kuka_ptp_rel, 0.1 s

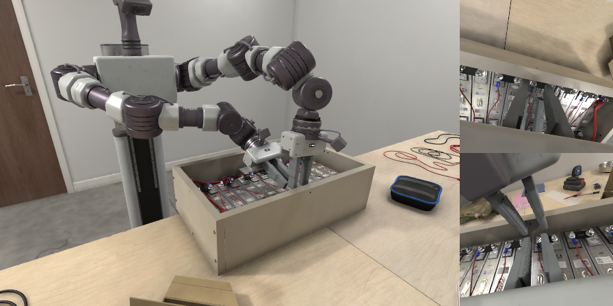R joints 79 -21 -91 58 -40 -72 -51, 665 234 126, 92 6 -39, 7 -100 0, 18. L joints 106 11 -132 35 -71 45 -61, 688 235 131, 7 -12 -99, 2 -99 12, 27. Torso joints 651. Camera 1075 -174 443, -81 46 -38, 49 87 -1

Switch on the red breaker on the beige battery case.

R: PTP_REL {A1 -0.08, A2 2.31, A3 2.78, A4 4.38, A5 -3.44, A6 0.29, A7 -0.27}
R: GRIP(40.0)
L: PTP_REL {A1 2.28, A2 2.77, A3 1.92, A4 4.45, A5 -1.17, A6 -2.15, A7 0.43}
L: GRIP(40.5)
